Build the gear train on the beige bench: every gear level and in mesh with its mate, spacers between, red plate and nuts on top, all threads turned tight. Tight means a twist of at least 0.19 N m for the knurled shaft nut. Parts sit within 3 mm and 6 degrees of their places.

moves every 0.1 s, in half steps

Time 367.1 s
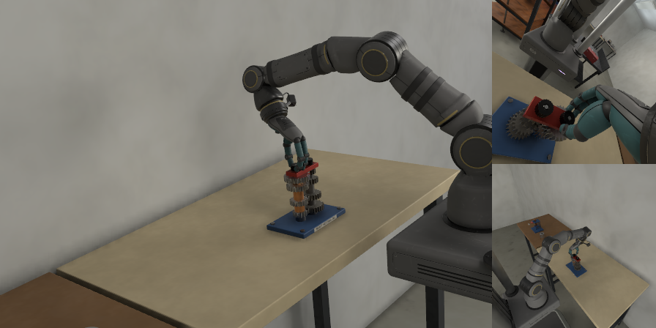C518 R513616603500600501545501411021t513521604i520555605m505553605e561555581

R500500503500618500500t502526491i498488496m499489494
R502498501499642502500t503524491i498488496m499488494
R502498501499654502500t504526490i498487495m500487494
R500498500499656502500t505527489i498486495
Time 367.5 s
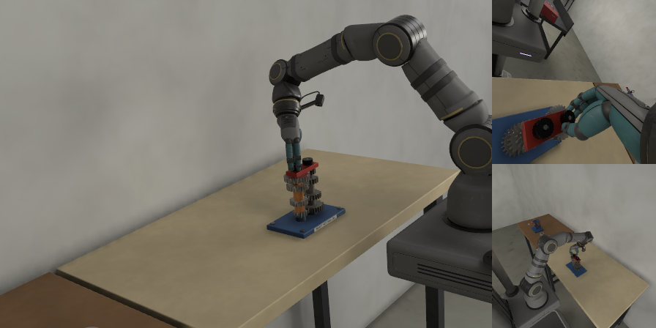C518 R513616603500600501476501403017t511524604i520554605m505552605e571546578

R500498500497658500500
R500498500497658500500
R503498500500656500500
R501498498500640500500
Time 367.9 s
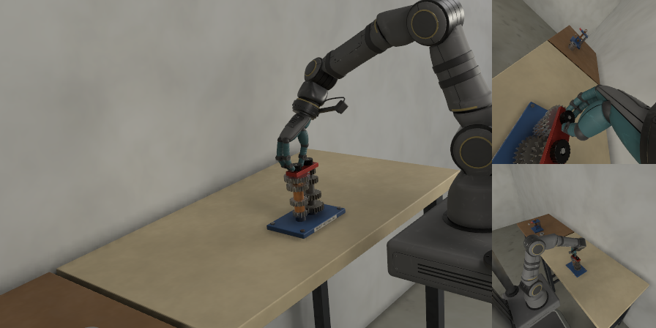C518 R513616603501600500410501457016t511524604i520553605m505552605e587537569

R501498498500624500500
R501500498500610500500
R501500498502598501500
R500498497500588503500
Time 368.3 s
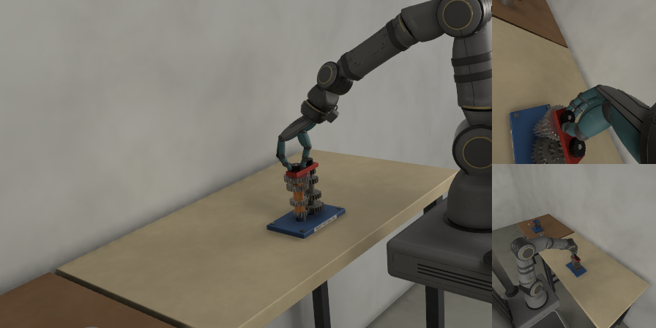C518 R513616603502600500403502522016t511524604i520553605m505553605e598535562

R500498497500580503500
R500498497499580502500t507526489m499486493
R500498497500584500500
R498498499503592500500
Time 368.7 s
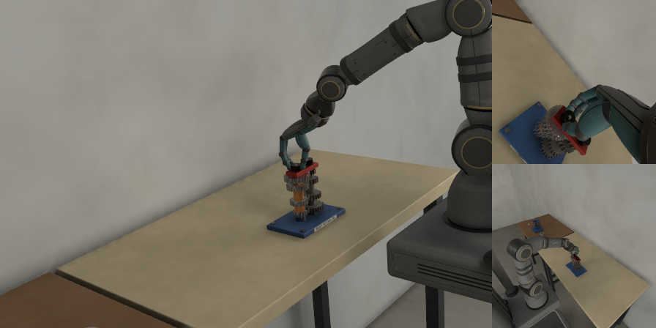C518 R513616603501600498422502563016t511524604i520554605m505553605e599535560

R498498499503600500500
R497498500503616500500
R497498500503632500500
R497498500503636500500
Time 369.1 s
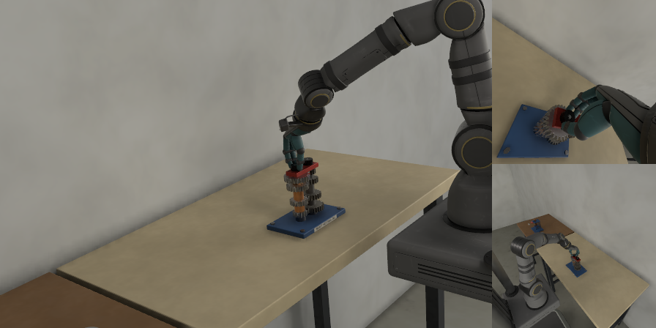C518 R513616603500600498473502596016t512524604i520554605m505553605e592536562

R497498500503628500500
R497498500503612500500e412532513
R497498500501600498500
R497498500501588498500
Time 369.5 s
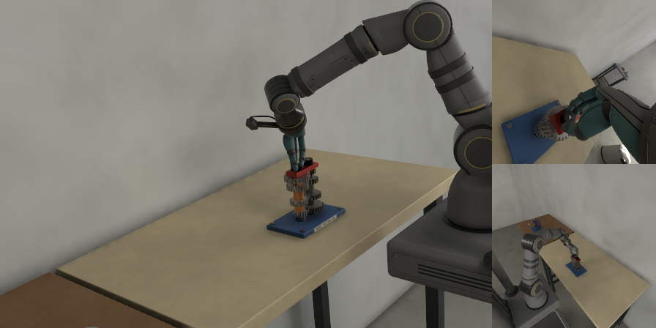C518 R513616603500600499539501592016t511524604i520554605m505553605e578540564

R499498502500582500500t508526489m499487494
R499498502500578500500m499486493
R499498502500576500500
R499498502500572500500
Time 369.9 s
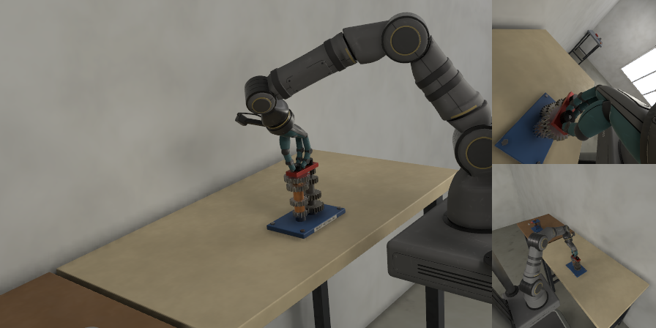C518 R513616603499600500575501566016t510525604i521554605m504552605e568545567

R499498502500570500500
R499498502500568500500t510526489i497485494
R500498503500566500500
R500498503498560499500
